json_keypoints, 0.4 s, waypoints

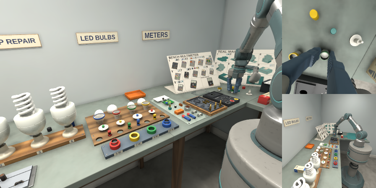R 435 -491 15, 0 0 -100, -100 0 0, 25. Base. Camera -42 502 385, 82 -43 -37, -48 -87 -6
{"arm": {"points": [435.2, -491.1, 135.0, 457.6, -491.0, 15.0, 412.8, -491.1, 15.0]}, "base": [0.0, 0.0, 0.000]}

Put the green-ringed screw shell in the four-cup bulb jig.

{"arm": {"points": [434.4, -481.8, 170.4, 451.4, -481.6, 50.4, 417.4, -481.7, 50.4]}}
